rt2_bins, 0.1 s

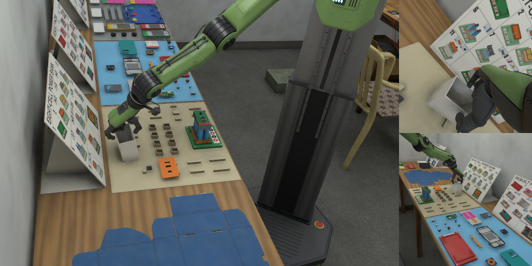R 507 -543 78, -30 -5 -95, 68 -71 -18, 41, tips 15 8 117, 15 85 117, 6 43 74, -10 41 66. Base. Camera 1456 64 922, -76 -27 -59, -41 91 10

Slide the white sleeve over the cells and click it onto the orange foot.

0 128 128 128 128 128 128 149 128 129 126 128 126 126 128 128 128 128 128 128 128 128 128
